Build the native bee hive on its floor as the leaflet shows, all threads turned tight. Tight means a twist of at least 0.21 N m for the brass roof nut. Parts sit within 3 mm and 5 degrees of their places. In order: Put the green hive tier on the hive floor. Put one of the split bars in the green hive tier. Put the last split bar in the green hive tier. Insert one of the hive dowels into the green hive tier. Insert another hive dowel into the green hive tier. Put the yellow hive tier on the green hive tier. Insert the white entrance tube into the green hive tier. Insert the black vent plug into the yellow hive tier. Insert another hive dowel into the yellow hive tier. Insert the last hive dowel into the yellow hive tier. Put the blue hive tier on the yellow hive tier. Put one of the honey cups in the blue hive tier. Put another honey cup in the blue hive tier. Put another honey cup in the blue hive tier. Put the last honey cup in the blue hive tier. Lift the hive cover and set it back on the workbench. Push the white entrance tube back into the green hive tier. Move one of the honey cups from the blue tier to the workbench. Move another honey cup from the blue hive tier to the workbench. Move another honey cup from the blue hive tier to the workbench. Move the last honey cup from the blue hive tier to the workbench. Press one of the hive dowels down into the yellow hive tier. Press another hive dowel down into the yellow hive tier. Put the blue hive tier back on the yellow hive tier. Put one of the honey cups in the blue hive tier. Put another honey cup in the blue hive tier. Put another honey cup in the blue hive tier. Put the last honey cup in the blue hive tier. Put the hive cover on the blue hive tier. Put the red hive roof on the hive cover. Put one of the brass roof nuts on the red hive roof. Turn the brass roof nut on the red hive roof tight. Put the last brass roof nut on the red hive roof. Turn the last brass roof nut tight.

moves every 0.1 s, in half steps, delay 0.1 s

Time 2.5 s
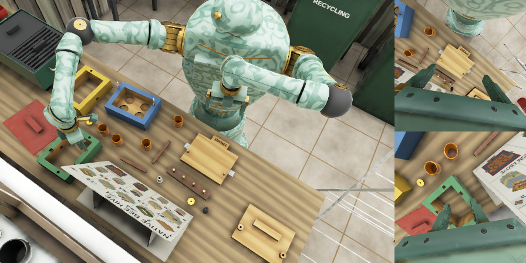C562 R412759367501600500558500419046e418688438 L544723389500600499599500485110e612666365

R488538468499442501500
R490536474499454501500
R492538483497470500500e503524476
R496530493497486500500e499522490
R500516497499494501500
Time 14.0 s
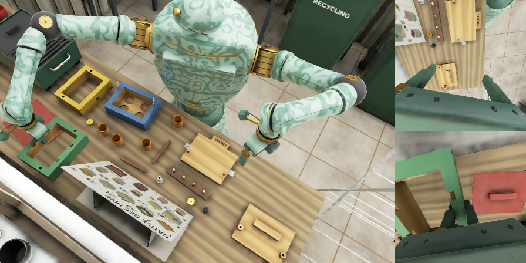C562 R374761372499600498413501549022e392683439 L566713344500600499579501561110e629672378

R469410571499494499500e487510584
R476416572499494496500
R486434569497496494500
R497450562497494494500e491550562
R504460558499494493500
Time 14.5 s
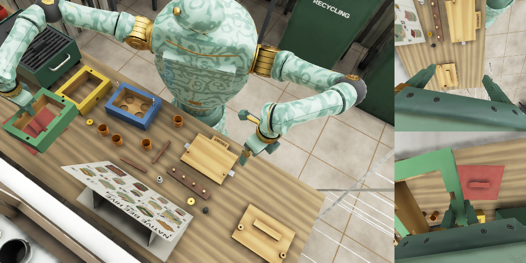C562 R367740390501600496411502545022e389685461 L566713344500600499579501561110e629672378

R507468550499492493500e495552537
R512476537498492491500
R515484529498492491500
R515486529498494491500
R515486532496494493500
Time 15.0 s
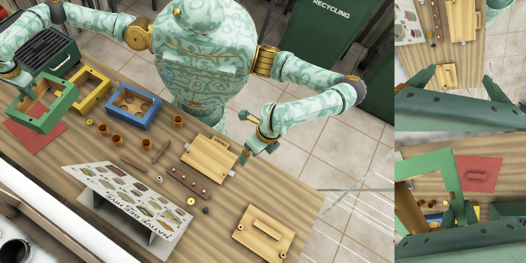C562 R368734401506600495408508539022e388695471 L566713344500600499579501561110e629673378

R514484533496494493500
R515486532498492491500
R543492539494484484500
R580500547487474477500
R607506538483466472500
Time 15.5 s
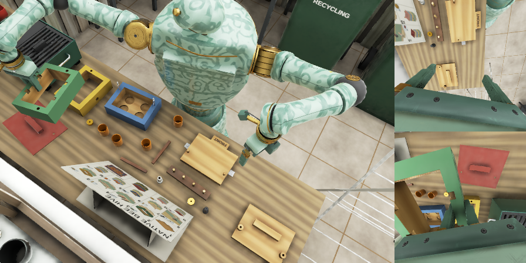C562 R374732409514599493406516530022e392686480 L566713344500600499579500561110e629672378

R619514519482464471500e517508546
R619520495482464471500
R619520479482464474500
R618516469481464476500
R617514465478464479500
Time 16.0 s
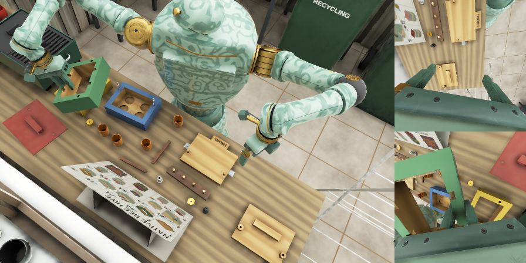C562 R403736413539591486408539496022e396687491 L566713344500600499579501561110e629672378

R615510461477464478500
R614506456477464480500
R613502452477464480500
R609500451477464483500
R577498466484476488500
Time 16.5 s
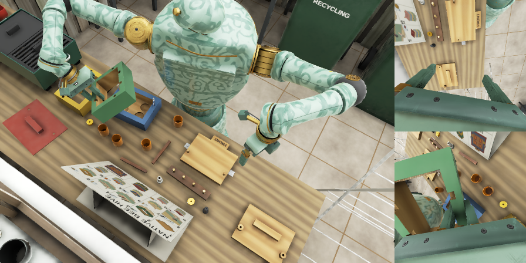C562 R432739402557581484422548460022e391695482 L566713344500600499579501561110e629672378

R533496486493490493500
R507494499499498496500
hold
hold
hold
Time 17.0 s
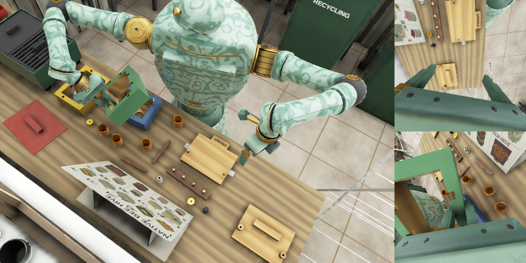C562 R441739398563576485429548448022e389699476 L566713344500600499579501561110e629672378

R500498500
hold
R500498500
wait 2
R545496481490486492500
R588494461481470488500
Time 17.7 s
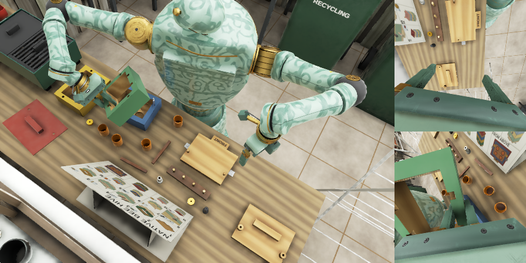C562 R441740397563576485429548448022e388700475 L566713344500600499579501561110e629672378

R610492449475462485500
R610486452474462486500e497554389
R610480455471462486500e507548386
R609476456470460487500
R609476456470458487500
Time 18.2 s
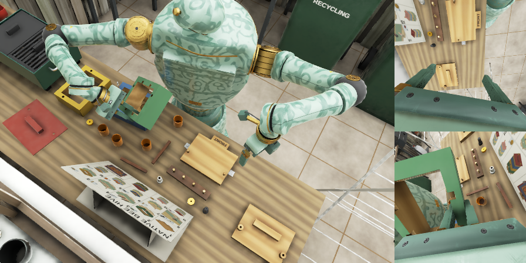C562 R467738386573567491454539420022e387713450 L566713344500600499579501561110e629672378

R609476456469458490500
R610474461467458490500
R609472466467456490500
R606470472465454491500
R603470477464452492500
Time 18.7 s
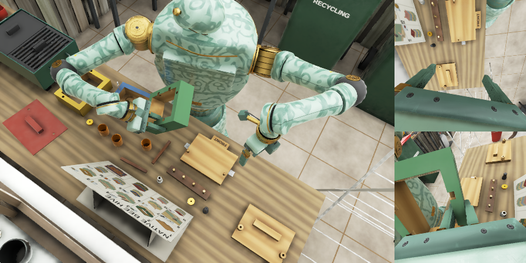C562 R494732375580560503492515401022e399723418 L566713344500600499579501561110e629672378

R602470481462452494500
R600472485462452494500
R594474491463452495500
R585480499463450498500
R576484507463450498500
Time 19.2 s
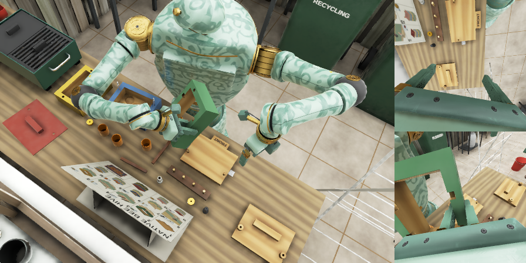C562 R520726370578560517535481409022e422725395 L566713344500600499579501561110e629672378

R570490512463452501500
R564492515463452501500
R563496516464452502500
R557502519466452504500
R548508521466452504500
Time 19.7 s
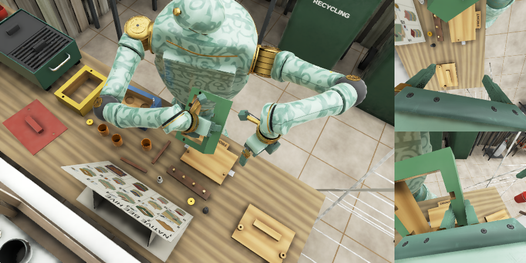C562 R538724373567569529570455445022e444721383 L566713344500600499579501561110e629672378

R537518523466450507500
R530526527467450508500
R525532528466452509500
R523534528466452509500
R519540524467450511500
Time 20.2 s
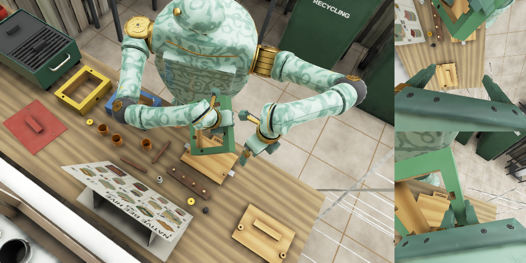C562 R548730378548582531586450497022e460718380 L566713344500600499579501561110e629672378

R513548521468450515500
R503564516468452518500
R495576512468452518500
R488588508469450520500
R484592506471450521500
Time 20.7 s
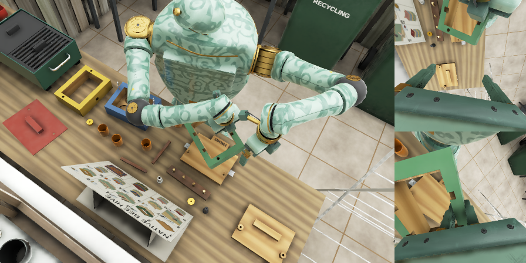C562 R551746383525595521581468549022e470720381 L566713344500600499579501561110e629672378

R484594503471452521500e523544514
R486588502472456520500e523546517
R489572502478468514500e518540517
R493552501487482509500e511532512
R497530503493492504500e507518507
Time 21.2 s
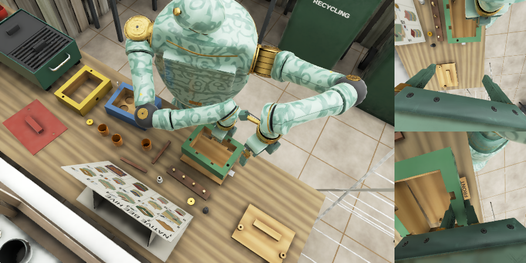C562 R547769383503600503556496583022e475732385 L566713344500600499579501561110e629672378

R499512501e505506503
R499500501497500503500e504498502
Re504498499
hold
hold
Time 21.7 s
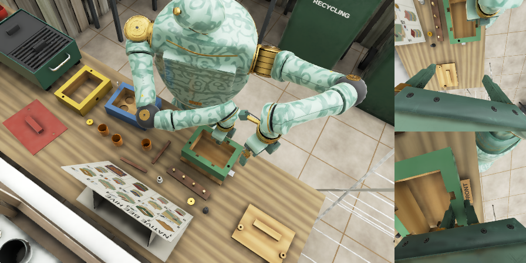C562 R547774384501600500553499585022e476735386 L566713344500600499579501561110e629672378

R500496500496500501500
hold
R497500500
R495504497497500503500
R495508497
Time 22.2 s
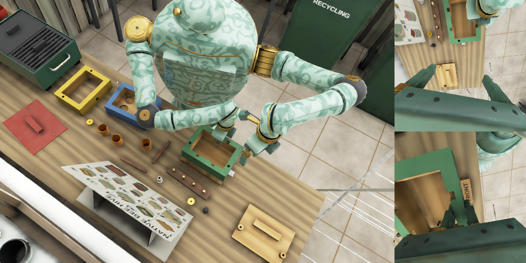C562 R547774383501600499553500585022e476735386 L566713344500600499579501561110e629672378

R496510498
R499512501
R499514501
R499516501
R500516500499500501500
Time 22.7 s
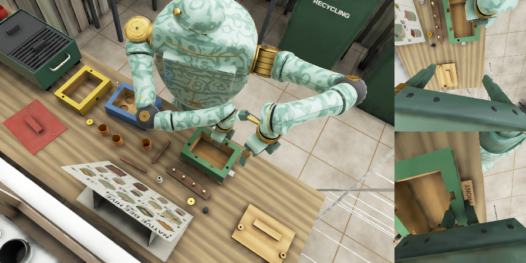C562 R546778383500600498553501585022e476738387 L566713344500600499579501561110e629672378

R500516500
R501510501
R500504500
R500500500
hold
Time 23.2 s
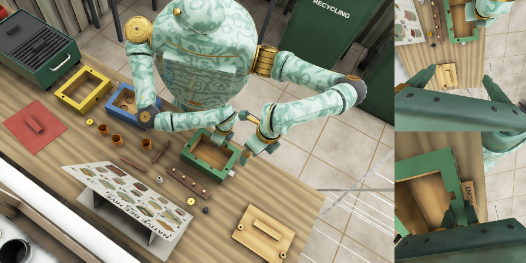C562 R546782383500600498553501585022e476740388 L566713344500600499579501561110e629672378

hold
R500502500500500500524
hold
hold
hold
R500488503
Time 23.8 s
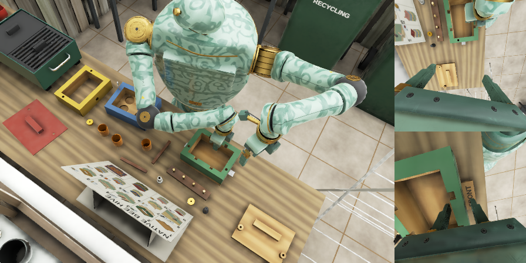C562 R546782383500600499553501585046e475741388 L566713344500600499579501561110e629672378

R500472503
R497458500
R494450500
R473454497500508500500
R439464493500520500500
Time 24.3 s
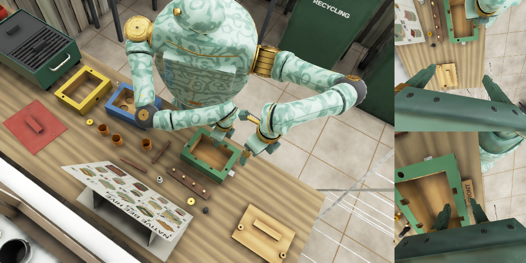C562 R545773383500600498554501584046e475734385 L566713344500600499579501561110e629672378

R414472488500526500500e414476488 L483498508500504500460
R402474486501530499500e404478495 L455498519500512500460
R397476487503532500500e398476500 L429498529500520500460
R394480487501532501500e398474509 L409500536500526500460
R394484487501530501500e397478517 L399500540500530500460
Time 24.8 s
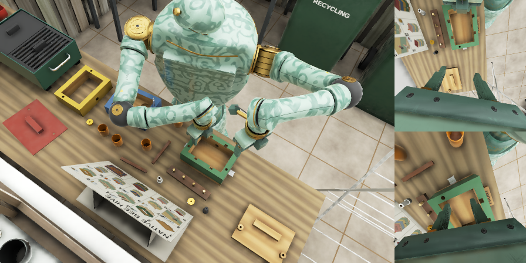C562 R522766380500600499573501568046e454727383 L556713348500600499585501553050e624671375

R394490487500532500500e398484527 L396498543500530500500
R394494487500532500500e400490536 L396498543500530500500
R394498487501532501500e404492543 L396498543501530501500
R393500489501530501500e408496550 L397504541501530501500
R394500487501530501500 L397512541501532501500
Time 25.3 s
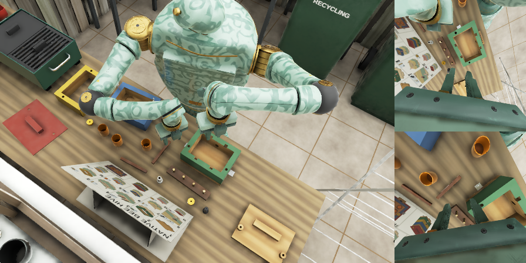C562 R495764376500600499589500545046e428724391 L529713359500600500596500528025e603666367

R394502487500532500500 L403528539499534501500
R394506487500532500500 L410548535499536501500
R396512489501530501500 L425570530500536500500
R397518487501530501500 L441588524501534501500
R400522488500530500500 L455598519500532503500
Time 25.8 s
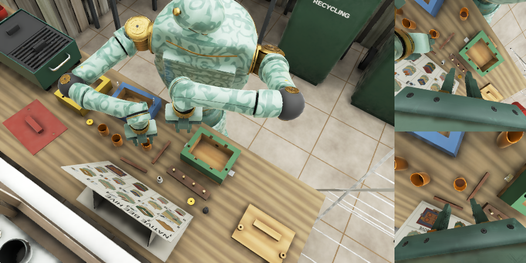C562 R467766373501600499598500519046e407723407 L506726368501600499600499498025e580669363

R403522488500530500500 L461602516500530503500
R414520491500528500500 L462602518500530500500
R431516492500522503500 L462602518500530500500
R455510495500514503500 L464602516499530501500
R480504499 L465602515500530503500
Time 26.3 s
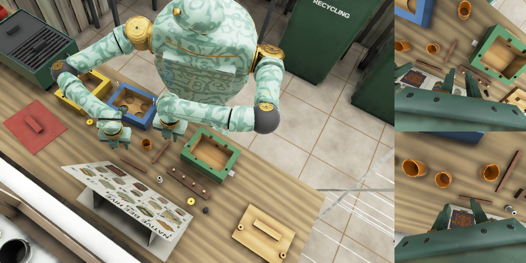C562 R445771370500600499600500495046e397724423 L496752372501600500596499471025e567684358

L465600515500530500500
L464598516500530500500
L471586513499524501500
L483566508500514503500
L493542504499506501500
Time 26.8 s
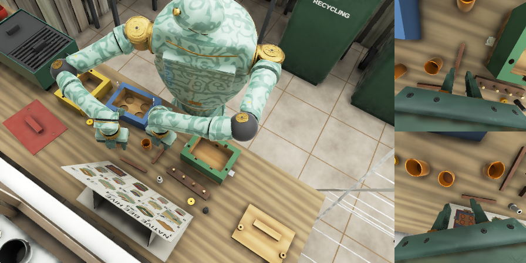C562 R444771370500600499600500494046e396724424 L487777376501600500586499448025e555699359

L497522500
L497508500500502500500
L500502500
hold
hold
hold
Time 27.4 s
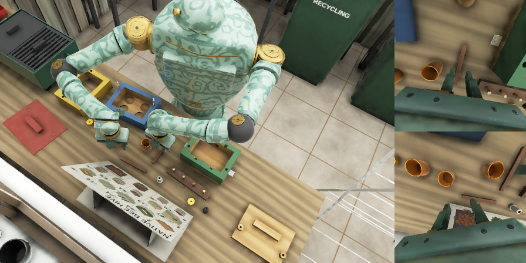C562 R444771370500600499600500494046e396724424 L487782376501600500585499447025e553703360

hold
L501498501
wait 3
L499520501499500501500
L497542503
L497552503
L499546501
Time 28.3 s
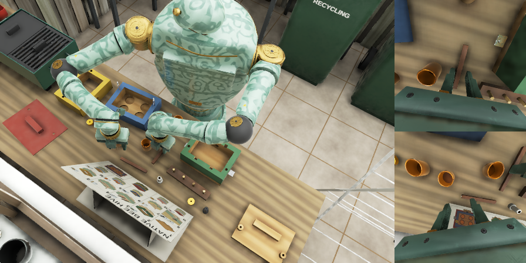C562 R444771370500600499600500494046e396724424 L486787376500600499585499447025e552705360

L501528501
hold
hold
hold
L501498501500500500475
hold
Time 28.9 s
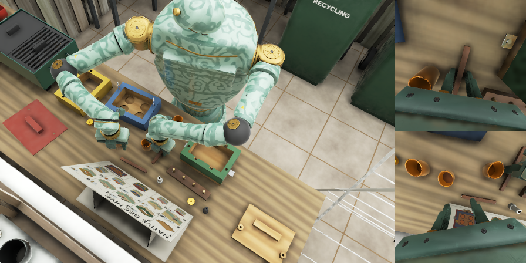C562 R444771370500600499600500494046e396724424 L486792376500600499585500447025e551709360

hold
L500500500
R504500499499510499479
R507502496499526496500 L499498501
R512504492499540493500 L503482500
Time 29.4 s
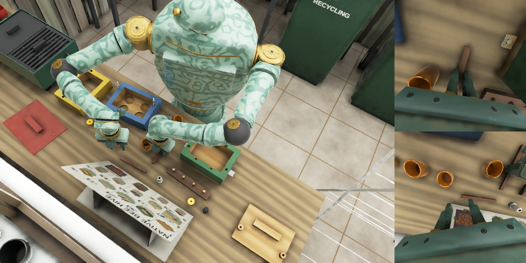C562 R445771370501600499599499489025e396724424 L486792376500600499585500447011e551709360

R516504491499552493500e504508496 L507454499
R519504491499558493500 L523432496
R518504490500560492500 L544424492
R518504490499560490500 L561426491
R518504490500560492500 L570428488
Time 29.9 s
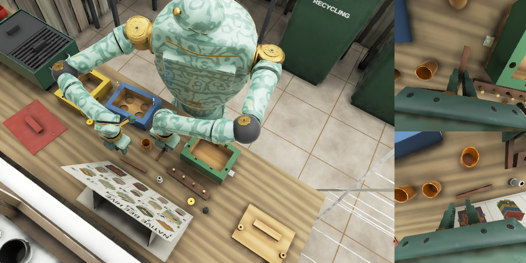C562 R448773367507600497583492444025e397725423 L492778375499600499585500447011e557701358

R518504490502560490500 L577438487
R516504488502560490500 L587452486
R518504490503560489500 L594468485e601482493
R518504490503560489500 L599484484e601490498
R519504488503560489500 L603496483
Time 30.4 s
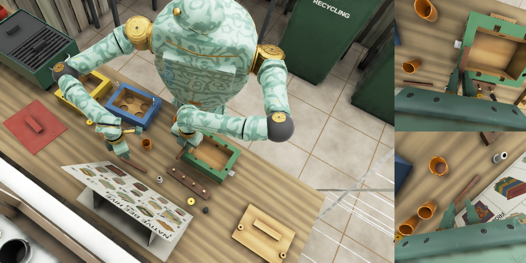C562 R453774364514599493540488409025e398726422 L514766371499600499585500447011e579690355

R518504490506560489500 L603498483
R518504490508560488500 L600500483
R518504490508558488500 L599500484
R518504490508558488500 L583506487
R518504490508558488500 L554516492
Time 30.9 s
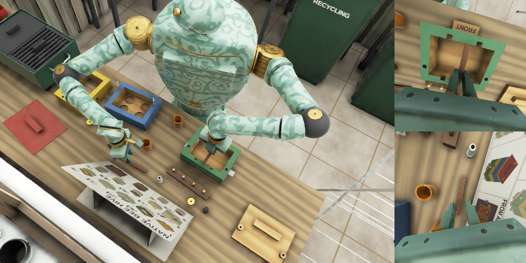C562 R458776361520597490487493401025e399726420 L539765366499600499585500447011e606688359

R513510491506548489500 L529518496
R507522493503532492500 L513512499
R504522499502518496500 L506504500
R503514500 L503502500
R500504500500502500500
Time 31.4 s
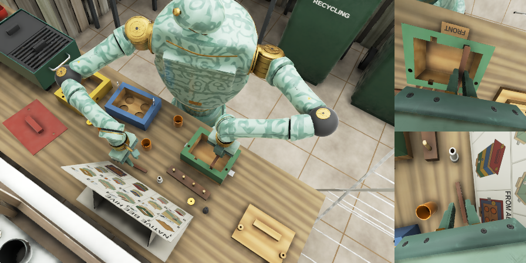C562 R460780359523596487456499410025e399728420 L545769365500600499585500447011e613690362

R500502500
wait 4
R500498503
hold
hold
hold
L500502503504500499500
L501504504507500496500
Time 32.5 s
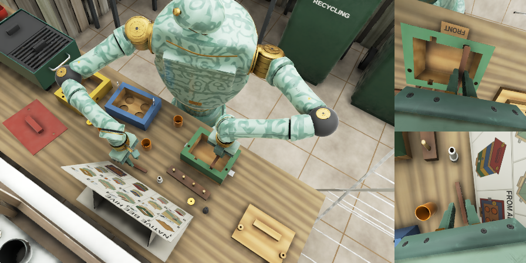C562 R460780359523596487456499410025e400729420 L545769365500600499585499447011e613690362

L500508503507500496500
L500512500507500496500
L501514501
L501512501
L499508499
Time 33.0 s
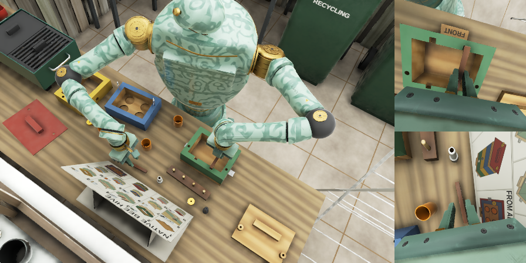C562 R460780359523596487456499410025e400729420 L545771366503600505585500447011e612691361

L497506497
L499506499497500503500
L501508501493500504500
L501510501493500504500
L500510503493500504500
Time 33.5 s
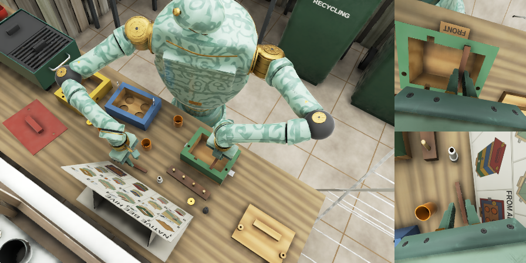C562 R460780359523596487456499410025e400729420 L545774365502600503585500447011e612693360

L500506503496500504500
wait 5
L500502500
hold
hold
R497516503
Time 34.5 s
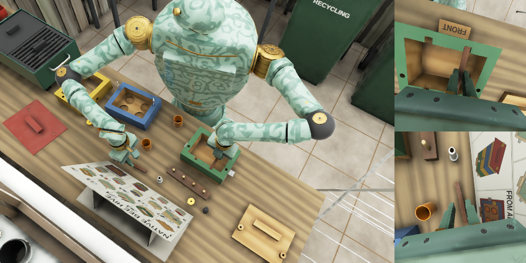C562 R460780359523596487456499410025e400729420 L545775365499600500585500447011e613694361

R494530505501502499500
R494538505
R499534501500500500500
R500534500
R500530500
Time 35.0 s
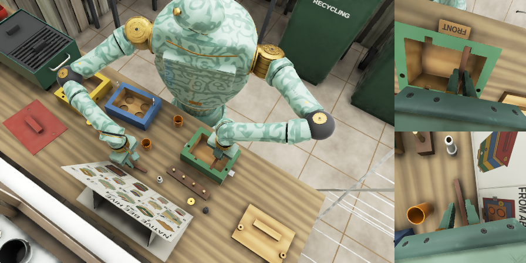C562 R459787359524596488455500411025e400732422 L545775365499600499585500447011e613694361

hold
R501504501
hold
hold
R499500501500500500475 L500502500500500500514
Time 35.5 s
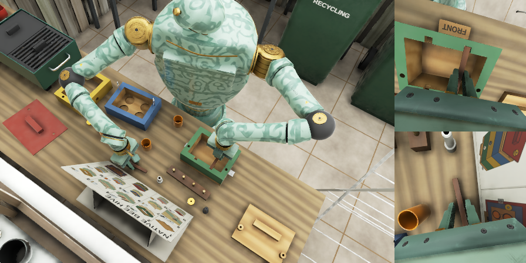C562 R459791359524596488455500411025e401734422 L545775365499600499585500447011e613694361

hold
hold
hold
L500496500
R500498500 L503482497
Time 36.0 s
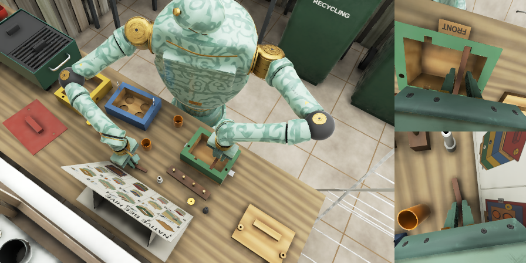C562 R459791359524596488455500411011e400734422 L545775365499600500585500447025e613694361

R501492499 L508468490500498500500
R506470500501498501500 L520460468500492500500
R514446504500490503500 L536460444500484500500
R536430508500474503500 L548466427500480500500
R559428514501458504500 L551474422499478499500
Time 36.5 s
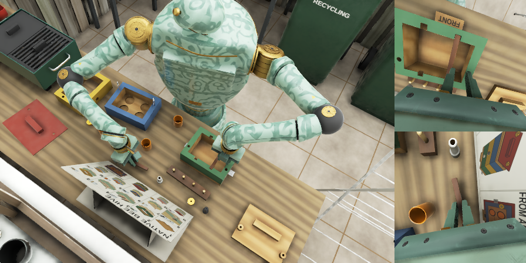C562 R461784360523597489460499409011e400731421 L550767357499600500588501453025e618690364

R571430517501448507500 L553484418499478499500
R577434517501444507500 L554494416499478499500
R583444517501444504500 L554504416499478499500
R588456520501444504500 L551514419499478499500
R592474522501444501500 L549524423500478500500
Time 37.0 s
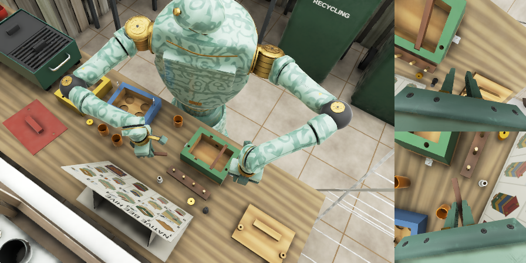C562 R481768364520598500506499400011e408724406 L564765335500600499596500472025e625690368

R598486522501444501500 L546530429500480500500
R602494524503446500500 L537528442499484499500
R602498524501446499500 L526522457499488499500
R601498522502446496500e593518457 L512512478
R602500524503446495500 L505504493497498500500
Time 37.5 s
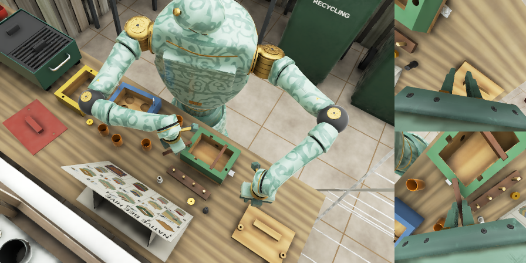C562 R506765370516598511554501416011e428722390 L574771320500600500599500486025e625694367

R599500524503446495500
R592500522503450495500
R569508516502464496500 L499498501
R539516511500480497500
R518514505500492497500
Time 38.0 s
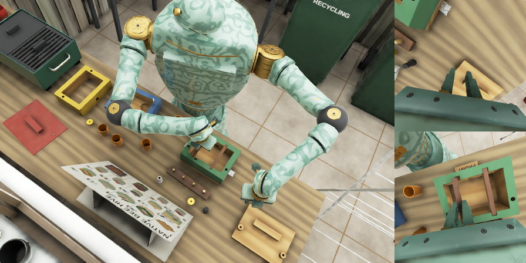C562 R528766375513597520583500444011e452725383 L574771319500600499599500486025e625695367

R508508503500496497500
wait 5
L499498501
hold
hold
hold
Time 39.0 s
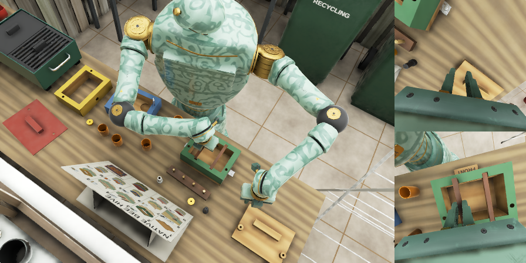C562 R530768375514597521585499447011e454728383 L573771320500600499599500486025e625695367

R499502499497500503500
R499504499496500504500
R499508499494500505500
R500510500493500504500
R501512501494500503500
R500512503
